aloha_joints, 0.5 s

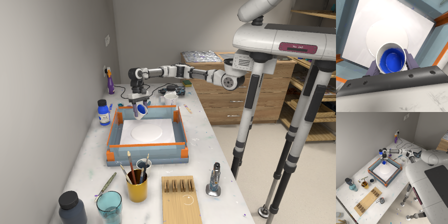R joints 14 85 -79 92 -79 92 -82, 663 326 168, -23 20 -95, 35 93 12, 57. Torso joints 659. Base. Camera 40 1225 797, 39 -78 -50, -89 -45 1
[0.250, 1.483, -1.378, 1.600, -1.379, 1.613, -1.435, 0.51, 0.659, 0.000, 0.000, 0.000]

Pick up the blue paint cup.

[0.260, 1.561, -1.502, 1.811, -1.679, 1.519, -1.344, 0.50, 0.659, 0.000, 0.000, 0.000]
